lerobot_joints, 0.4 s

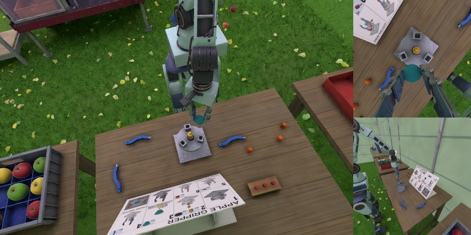R joints -17 17 -29 120 7 39 24, 450 -88 1063, 9 -9 -99, -65 -76 1, 39. Torso joints 451. Base. Camera 812 -188 1725, -51 2 -86, 24 96 -12
{"j1.pos": -16.9, "j2.pos": 17.4, "j3.pos": -29.4, "j4.pos": 119.7, "j5.pos": 6.8, "j6.pos": 39.1, "j7.pos": 24.5, "grip.pos": 28, "t1.pos": 451.4, "forward.pos": 0.0, "left.pos": 0.0, "turn_left.pos": 0.0}

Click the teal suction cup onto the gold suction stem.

{"j1.pos": -7.2, "j2.pos": 21.6, "j3.pos": -26.2, "j4.pos": 115.9, "j5.pos": 10.3, "j6.pos": 37.3, "j7.pos": 7.1, "grip.pos": 21, "t1.pos": 451.4, "forward.pos": 0.0, "left.pos": -0.2, "turn_left.pos": 0.0}
